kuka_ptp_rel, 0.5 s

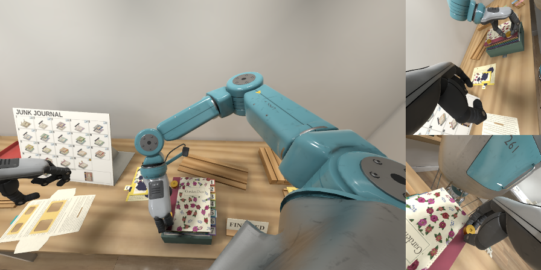R joints 99 36 -108 112 123 -65 -83, 328 -99 116, 0 -1 -100, -82 57 -1, 16, tips 13 31 124, 24 61 124, 7 62 124. L joints 87 30 -70 75 104 -76 -48, 549 101 202, 0 0 -100, -1 100 0, 20, tips 17 -22 106, 17 -71 108, 6 -43 74. Torso joints 294. Base. Head -43 40. Camera 136 -58 559, 56 -52 -64, -68 -73 0

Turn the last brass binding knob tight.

R: PTP_REL {A1 0.08, A2 1.46, A3 -0.16, A4 1.36, A5 -0.91, A6 2.51, A7 3.82}
R: GRIP(0.6)
R: SET_thumb({thumb_x 1.5, thumb_y 0.4, thumb_z 0.8})
L: GRIP(20.2)
